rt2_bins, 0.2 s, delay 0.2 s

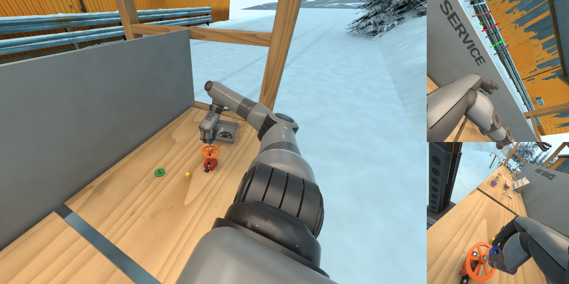R 394 -609 193, 0 0 -100, 20 98 0, 19, tips 17 24 124, 25 60 125, 6 60 125, -14 43 57. L 532 320 629, 31 -95 10, -92 -27 30, 96, tips 17 13 122, 29 -106 123, 6 -107 125, -18 -107 121. Base. Head -62 41. Camera 89 -74 706, 36 -67 -65, -88 -47 0

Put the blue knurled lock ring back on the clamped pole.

0 128 128 126 128 128 128 244 128 128 128 128 128 128 128 128 128 128 128 128 128 128 128 128 128 128 0 128 128 128 128 128 128 128 128 128 128 128 128 128 128 128 128 128
